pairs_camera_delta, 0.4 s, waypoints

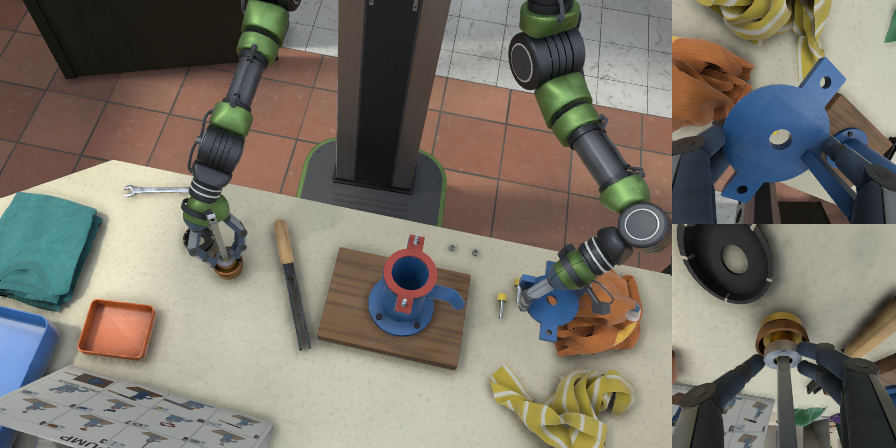R -228 62 1340, 22 77 60, 88 -42 22, 34, tips 0 -29 145, 12 22 145, -12 21 145. L 379 138 1189, -19 53 83, -92 19 -34, 66, tips 0 43 143, 12 -41 145, -12 -39 145. Camera 1277, 1 -46 -89

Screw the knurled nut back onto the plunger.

R: position x=+2 y=+0 z=+2 rotation rx=+0.2 ry=+12.3 rz=+24.4 grip=-18 thumb thumb_x=+0 thumb_y=+11 thumb_z=-2 index index_x=+0 index_y=-6 index_z=-1 middle middle_x=+0 middle_y=-7 middle_z=-1 | L: position x=+0 y=-1 z=-2 rotation rx=-0.1 ry=+0.0 rz=+0.0 grip=-15 thumb thumb_x=+0 thumb_y=-29 thumb_z=-6 index index_x=+0 index_y=+21 index_z=-2 middle middle_x=+0 middle_y=+14 middle_z=-1
